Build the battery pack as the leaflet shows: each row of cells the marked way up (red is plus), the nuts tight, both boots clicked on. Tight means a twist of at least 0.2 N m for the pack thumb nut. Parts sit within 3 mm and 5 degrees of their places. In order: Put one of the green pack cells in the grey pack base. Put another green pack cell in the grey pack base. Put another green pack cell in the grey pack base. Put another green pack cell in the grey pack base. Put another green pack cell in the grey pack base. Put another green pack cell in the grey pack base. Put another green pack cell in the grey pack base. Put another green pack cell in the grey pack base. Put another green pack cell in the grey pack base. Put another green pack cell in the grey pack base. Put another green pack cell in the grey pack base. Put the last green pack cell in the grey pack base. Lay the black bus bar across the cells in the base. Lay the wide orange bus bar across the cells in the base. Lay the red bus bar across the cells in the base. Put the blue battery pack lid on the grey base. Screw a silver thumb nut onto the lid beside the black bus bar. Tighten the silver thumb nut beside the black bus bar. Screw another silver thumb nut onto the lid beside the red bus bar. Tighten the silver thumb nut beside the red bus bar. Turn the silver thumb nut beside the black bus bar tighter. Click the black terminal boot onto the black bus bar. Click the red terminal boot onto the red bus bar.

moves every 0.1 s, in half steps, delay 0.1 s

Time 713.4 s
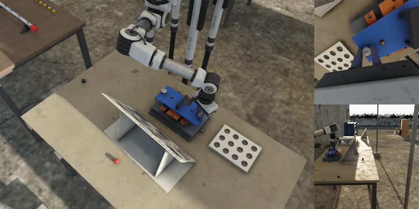C554 R560731404501600499446501584024e478656442

R500500500500568500500
R500500500500558500500
hold
hold
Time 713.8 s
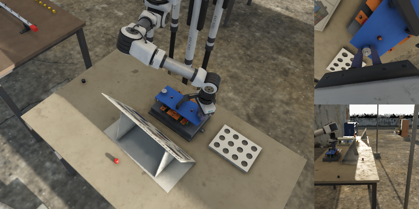C554 R560731404500600499475501597024e479654442

hold
R500500500500504500514
R500500500500502500511
hold
hold
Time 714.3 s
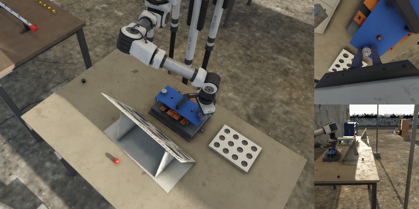C554 R560731404500600499476501597031e479654442

hold
hold
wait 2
R500476500500498500503
R496452502500488500500
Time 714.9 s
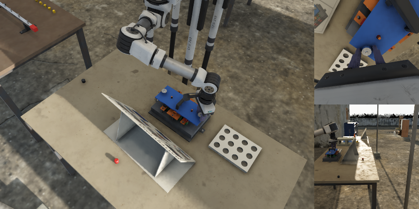C554 R560730404500600500476501597035e479653442

R485442511498456499500
R474452523498424499500
R464468531500408500500
R463482533500404500500
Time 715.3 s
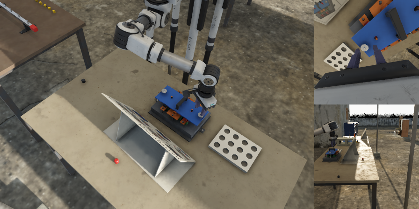C554 R557721407501600499451502587038e474650445

R463494533502404501500
R465498529500404500500
R466500528500404500500e458528515
R469500527500402500500
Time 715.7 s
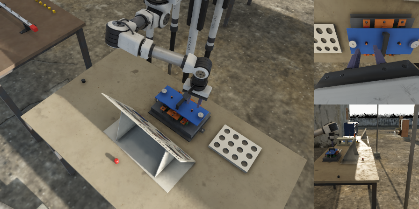C554 R548718414502600499404502529038e463654450

R473502525500402500500
R474502523500404500500
R475502522500404500500
R474502523500402500500
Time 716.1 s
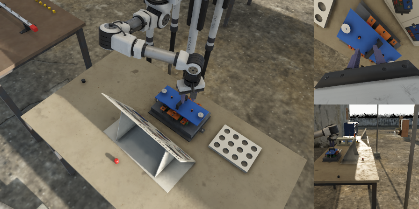C554 R543719418502600499404502471038e458658452

R472500522500402500500
R474500521500404500500
R475500522499404502500
R475502522499402502500
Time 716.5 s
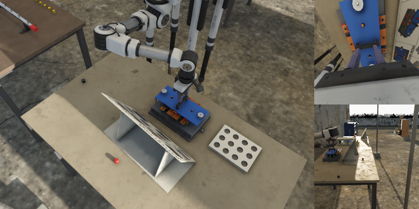C554 R537719423502600500451501413038e451663456

R474502523500402500500e474530516
R471502524500404500500
R470502526500404500500
R469500527500402500500
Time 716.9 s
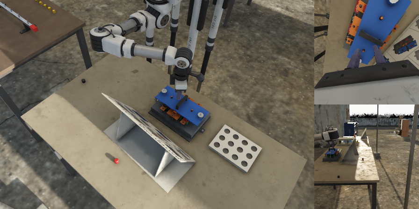C554 R532719427502600500508500400038e447667459

R468502529500402500500
R464502531500404500500
R459504535500404500500
R458508536500406500500
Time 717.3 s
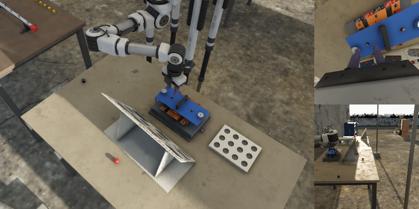C554 R525719434501600500575499434038e439673466

R465522529500420500500
R475530522500438500500e480538525
R488524511500464500500
hold
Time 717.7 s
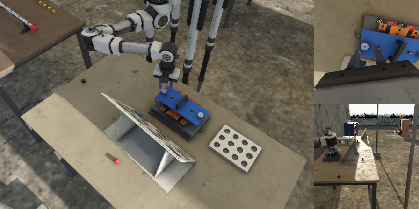C554 R518724439502600500598499480038e434680472

hold
R500500500500500500500
hold
hold
R498510499499500502500
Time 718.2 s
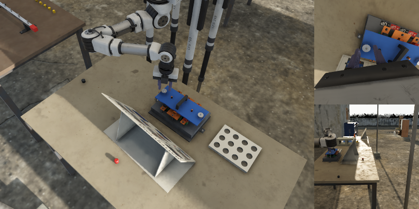C554 R518724439502600500598498482038e434680472

R498520499501500503500
R498526499
R499524497
R500518500
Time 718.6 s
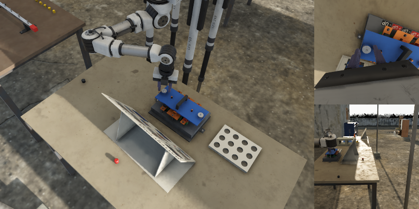C554 R518728439500600500598500482038e434681472

R500512500
hold
hold
hold
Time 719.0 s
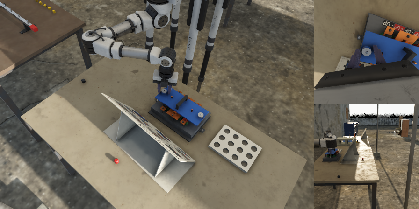C554 R518730439500600500598500482038e434682472

R500500500500500500462
hold
hold
hold
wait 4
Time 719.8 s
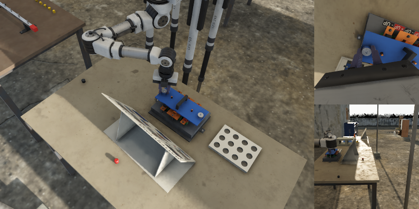C554 R518730439500600500598500482026e434682472

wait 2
R500500500500540500500
R500500500500580500500
R500500500500604500500
R500500500499606502500e501498498
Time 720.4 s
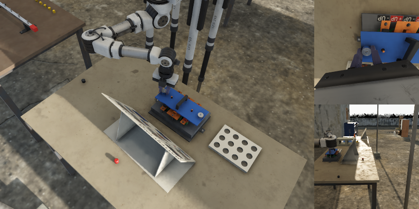C554 R518730439501600500587500450026e434681472

R500500500499606502500
R500500500500604500500
R500500500500604500500
R500500500500602500500
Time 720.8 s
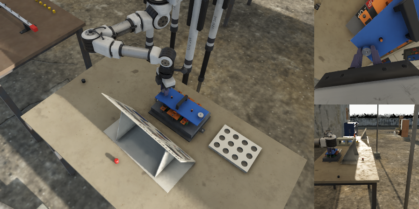C554 R518731439501600500531500405026e434680472

R499500502500580500500
R499500502500554500500
R499500502500538500500
R499500502500536500500
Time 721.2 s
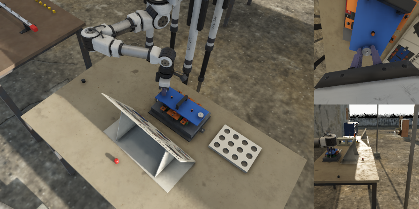C554 R518731439501600500479500402026e433678473

R499500502500536500500
R499500502502540501500e501500498
R499500502502562501500
R499500502500582500500
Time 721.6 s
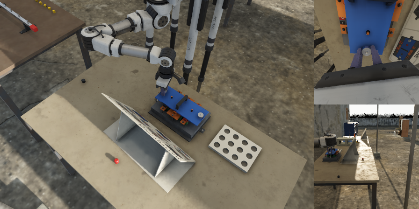C554 R518731439501600500450500413026e433678473

R499500502500574500500
R499500502500554500500
R502500501502540501500e499502497
R500500500500536500500
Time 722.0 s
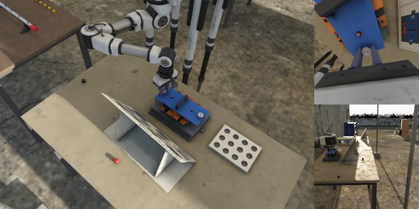C554 R518731439500600500419500442025e433676473

R500500500500534500500
R500500500500538500500
R500500500500562500500
R500500500500582500500
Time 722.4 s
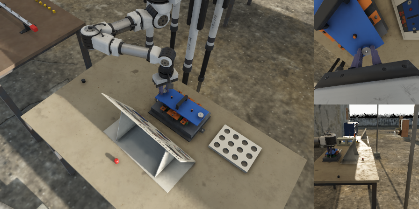C554 R518731439500600500408500461024e433676473

R500500500500570500500
R500500500500542500500
R500500500500526500500
R500500500500522500500
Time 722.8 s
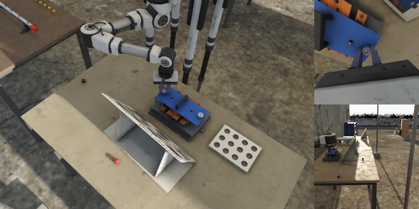C554 R518731439501600500400501501024e433674473

R500500500500522500500
R500500500500522500500
R500500500500520500500
R500500500500520500500
